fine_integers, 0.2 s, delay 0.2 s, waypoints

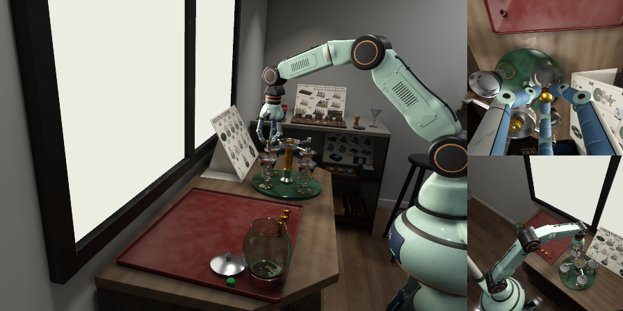R 552 -233 213, 1 0 -100, 83 -56 1, 15, tips 0 -15 146, 14 7 146, -13 8 146. Base. Camera 352 1048 562, 25 -92 -31, -96 -27 4
55177,-23253,21291,27725,14648,158,1473,0,-1530,14604,1375,738,14629,-1304,780,14579,0,0,0

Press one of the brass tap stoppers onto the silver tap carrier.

55173,-23240,19864,27816,14691,55,2527,100,1329,12751,-2181,-1208,11576,2007,-1284,11650,2,-58,1
